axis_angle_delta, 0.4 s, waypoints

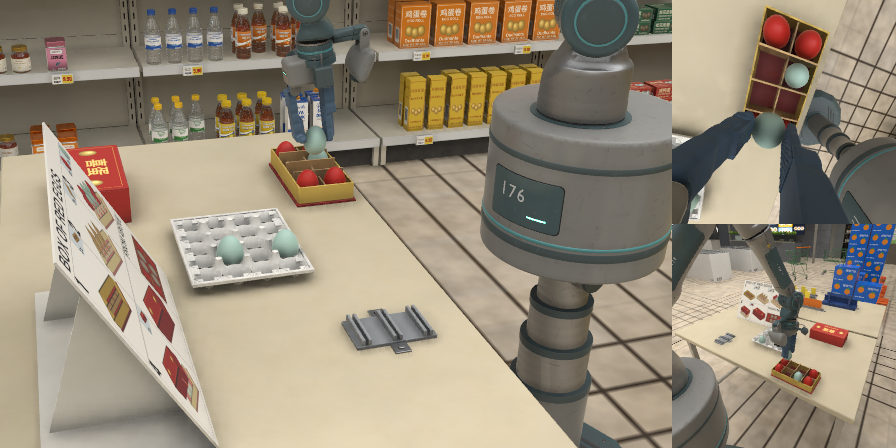R 329 -340 119, -11 6 -99, -91 39 13, 38. Base. Camera 1330 829 673, -60 -67 -43, -76 65 2

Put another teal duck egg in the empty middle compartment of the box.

position: -4.1 -1.1 -1.9; rotation: -0.58 0.33 0.74 0.7; gripper: 3.2
